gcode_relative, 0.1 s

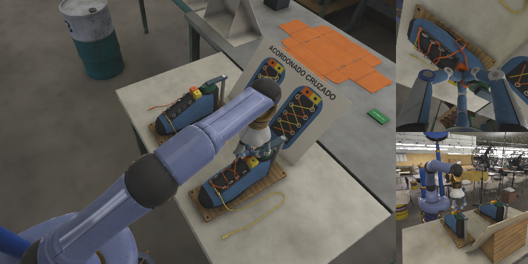R 639 29 170, 0 -1 -100, 100 6 0, 0, tips 0 -8 133, 7 4 132, -8 5 132. Base. Camera 279 -277 856, 31 53 -79, 86 -50 0

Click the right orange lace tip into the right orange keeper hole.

G91 G1 X0.0 Y-0.1 Z1.0 A0.0 B0.0 C0.0 S4.7
